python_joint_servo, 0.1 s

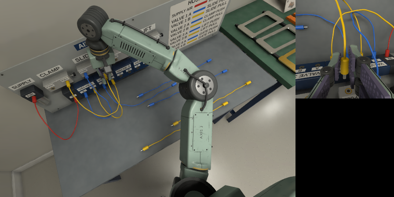R joints 41 113 -69 77 116 -105 49, 758 59 245, 3 19 -98, 5 98 19, 13. Torso joints 600. Base. Camera 338 38 753, 42 -15 -89, -48 -88 -8
arm.servo_j([0.719, 1.972, -1.211, 1.342, 2.031, -1.824, 0.859])
arm.gripper.move(0.013)
torso.move(0.600)
base.move(0.000, 0.000, 0.000)

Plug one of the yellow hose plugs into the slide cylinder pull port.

arm.servo_j([0.666, 1.961, -1.245, 1.272, 2.006, -1.806, 0.790])
arm.gripper.move(0.000)
